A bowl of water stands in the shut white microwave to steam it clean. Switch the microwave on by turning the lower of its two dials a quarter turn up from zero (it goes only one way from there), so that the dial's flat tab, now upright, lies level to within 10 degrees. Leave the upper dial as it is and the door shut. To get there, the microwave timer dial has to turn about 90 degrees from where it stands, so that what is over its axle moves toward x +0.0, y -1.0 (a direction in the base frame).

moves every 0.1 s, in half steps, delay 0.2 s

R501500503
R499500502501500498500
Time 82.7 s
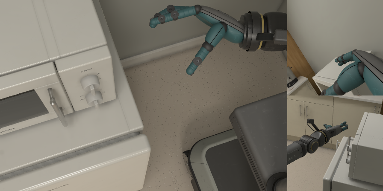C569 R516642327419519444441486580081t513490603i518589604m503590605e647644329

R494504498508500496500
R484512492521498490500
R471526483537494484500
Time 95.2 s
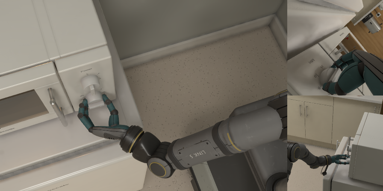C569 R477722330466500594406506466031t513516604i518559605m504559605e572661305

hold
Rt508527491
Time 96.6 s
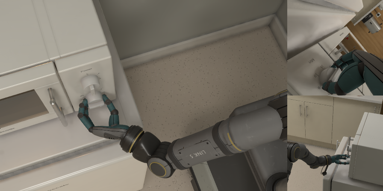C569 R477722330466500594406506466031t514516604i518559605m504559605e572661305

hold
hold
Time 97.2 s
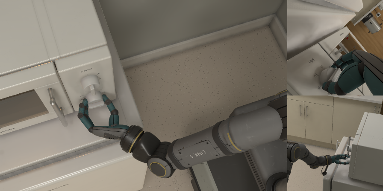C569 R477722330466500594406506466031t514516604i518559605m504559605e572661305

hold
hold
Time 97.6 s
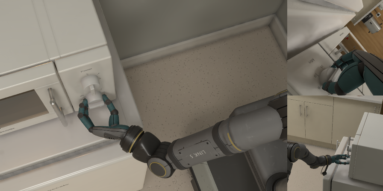C569 R477722330466500594406506466031t514516604i518559605m504559605e572661305

hold
hold
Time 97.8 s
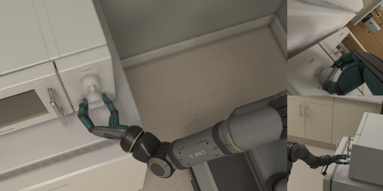C569 R477722330466500594406506466031t514516604i518559605m504559605e572661305

hold
hold
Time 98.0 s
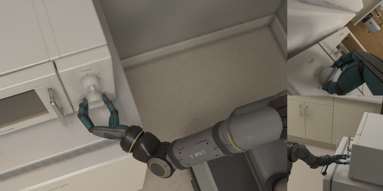C569 R477722330466500594406506466031t514516604i518559605m504559605e572661305

hold
hold
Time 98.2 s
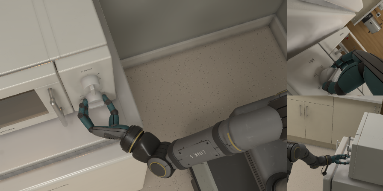C569 R477722330466500594406506466031t514516604i518559605m504559605e572661305

Rt504520495i499485496m500492497
R506502499t501507499i499495499m500497499
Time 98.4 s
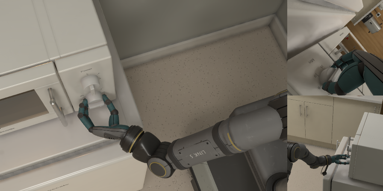C569 R477722330466500594406506466031t514516604i518559605m504559605e572661305

R510502485t500499500i500501500m500501500
R517500468i500501500m500501500
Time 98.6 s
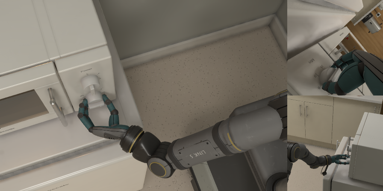C569 R477722330466500594406506466031t514516604i518560605m503559605e572661305

R522498445t501498500i500501500m500501500
R527492431t500497500i500502500m500501500
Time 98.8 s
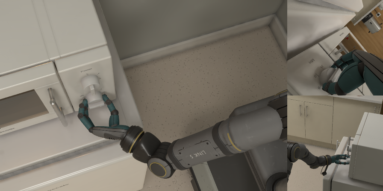C569 R477722329466500594406506466033t513515604i518561606m503561605e572661304

R529488428t500495500i500505500m500505500
R529484428t500491500i500510500m500510500
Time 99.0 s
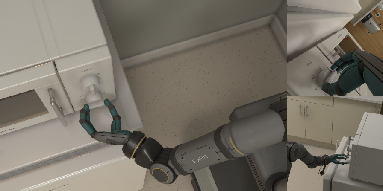C569 R479722325466500594406506466035t513514604i518561606m503562606e573661303

R525482437t500488500i500514500m500515500
R519482450t499488500i500514499m500514499
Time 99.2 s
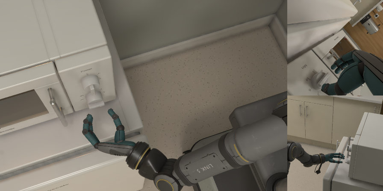C569 R481721319466500594406506466039t513512604i518563606m503563606e574661301

R512488472
Ri500505500
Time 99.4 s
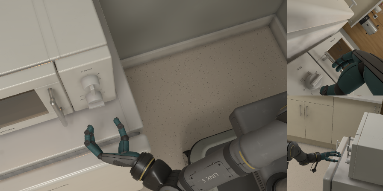C569 R483720313466500594406506466053t513506604i518571606m503571606e575660300

hold
R502498501
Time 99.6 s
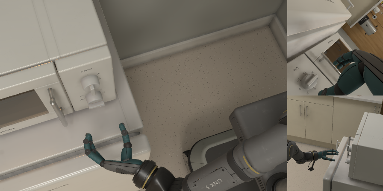C569 R484719309466500594406506466067t513499604i518579605m503579605e576660299

hold
hold
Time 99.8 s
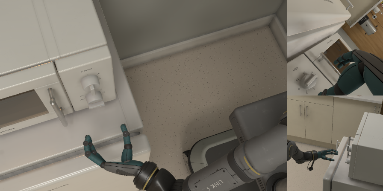C569 R485719309466500594406506467070t512498604i518581605m503581605e576660299

hold
hold
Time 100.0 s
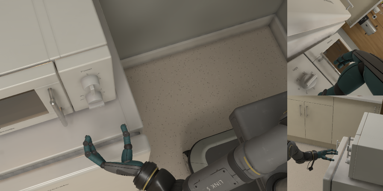C569 R485719309466500594406506467071t512498604i518581606m503581605e576660299

hold
hold
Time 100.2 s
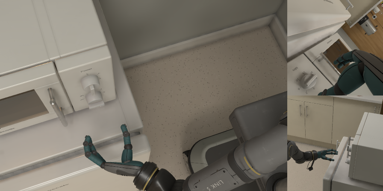C569 R485719309466500594406506466071t512498604i518581606m503581605e576660299

hold
hold
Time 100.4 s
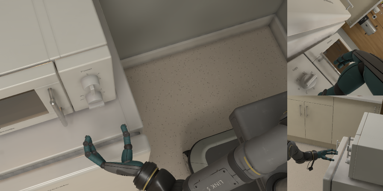C569 R485719309466500594406506466071t512498604i518581606m503581605e576660299

hold
hold
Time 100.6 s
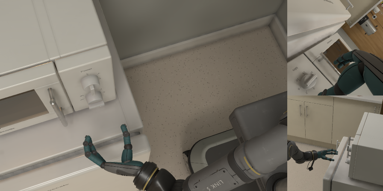C569 R485719309466500594406506467071t512498604i518581606m503581605e576660299

hold
hold
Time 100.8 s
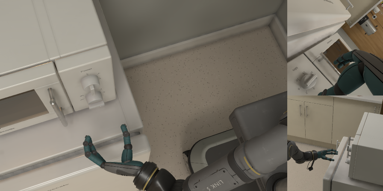C569 R485719309466500594406506466071t512498604i518581606m503581605e576660299

hold
hold
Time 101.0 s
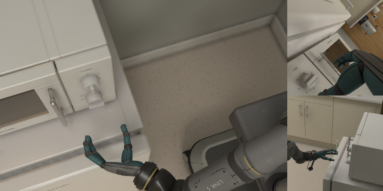C569 R485719309466500594406506467071t512498604i518581606m503581605e576660299

hold
hold
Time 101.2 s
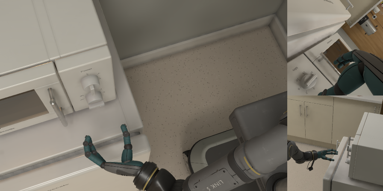C569 R485719309466500594406506466071t512498604i518581606m503581605e576660299

hold
hold
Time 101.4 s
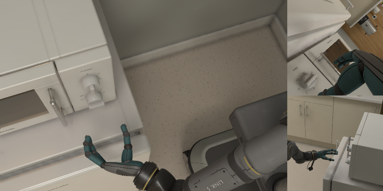C569 R485719309466500594406506466071t512498604i518581606m503581605e576660299

hold
hold
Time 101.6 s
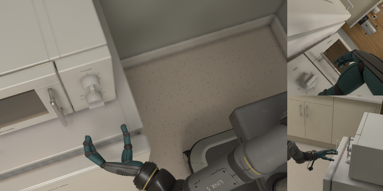C569 R485719309466500594406506466071t512498604i518581606m503581605e576660299

done
